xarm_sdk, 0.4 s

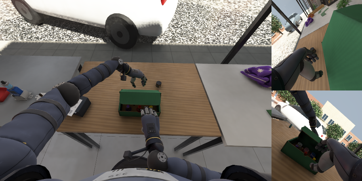R 351 -42 144, 57 6 -82, 82 7 57, 56, tips 15 12 124, 21 82 125, 5 83 125, -12 82 122, -28 84 109. L 609 -22 88, -8 -10 -99, -21 97 -8, 41, tips 15 -18 124, 21 -75 125, 4 -74 125, -12 -73 122, -28 -77 110. Base. Head 0 54. Camera 123 -2 706, 58 0 -81, 0 -100 0
right.set_servo_cartesian([351.3, -42.2, 144.1, 145.3, -0.2, 95.3])
right.set_gripper_position(492)
right.move_thumb(14.9, 11.7, 124.0)
right.move_index(20.9, 81.9, 125.3)
right.move_middle(4.5, 82.7, 125.1)
right.move_ring(-12.4, 81.7, 121.9)
right.move_little(-27.5, 84.3, 109.3)
left.set_servo_cartesian([608.7, -22.4, 87.5, -175.1, -6.0, -168.6])
left.set_gripper_position(365)
left.move_thumb(14.8, -18.2, 124.2)
left.move_index(21.0, -75.2, 125.2)
left.move_middle(3.9, -73.7, 124.9)
left.move_ring(-12.5, -73.1, 121.8)
left.move_little(-28.0, -77.0, 109.9)
base.move(0.0, 0.0, 0.0)
head.move(0.1, 54.4)

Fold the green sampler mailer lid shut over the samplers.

right.set_servo_cartesian([351.2, -41.2, 144.3, 145.3, -0.2, 95.3])
right.set_gripper_position(493)
right.move_thumb(15.0, 11.7, 124.0)
right.move_index(21.0, 82.6, 125.8)
right.move_middle(4.5, 82.5, 125.1)
right.move_ring(-12.3, 81.9, 121.9)
right.move_little(-27.3, 83.9, 109.3)
left.set_servo_cartesian([607.7, 31.2, 116.9, -164.6, -8.1, -159.0])
left.set_gripper_position(464)
left.move_thumb(14.7, -13.2, 124.3)
left.move_index(21.0, -80.4, 125.1)
left.move_middle(3.9, -80.9, 124.9)
left.move_ring(-12.4, -80.3, 121.7)
left.move_little(-27.4, -83.3, 109.6)
base.move(0.1, 0.0, 0.0)
head.move(0.0, 54.3)
